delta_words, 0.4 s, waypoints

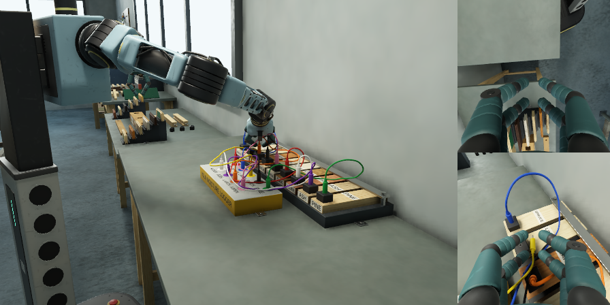R 100 311 1275, 5 66 75, 100 0 -7, 14, tips 19 -15 131, 19 15 131, -19 15 131, -19 -15 131. L -391 192 1682, 2 100 -9, -97 0 -26, 14, tips 19 15 131, 19 -15 131, -19 -15 131, -19 15 131. Base. Camera 419, 0 27 96, 100 2 0

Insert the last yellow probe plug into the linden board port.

R down 18 tipaway 0 open 1t500501501i500500500m500500500r500500500 L right 0 close 1t500500500i500500500m500500500r500500500
